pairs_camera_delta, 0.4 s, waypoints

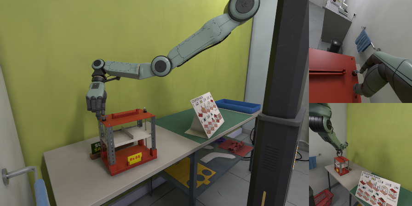R -271 57 808, 2 97 24, 0 24 -97, 25, tips 20 27 149, 19 88 151, 8 53 89, -14 48 80. Base. Camera 528, -2 -97 -24

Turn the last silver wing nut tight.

position x=+23 y=-8 z=+28 rotation rx=-0.1 ry=+0.4 rz=+0.1 grip=-1 thumb thumb_x=+0 thumb_y=-1 thumb_z=+0 index index_x=+0 index_y=-2 index_z=-1 middle middle_x=+0 middle_y=+0 middle_z=+0 ring ring_x=+0 ring_y=+0 ring_z=+0 | base forward=+0 left=+0 turn_left=+0.0
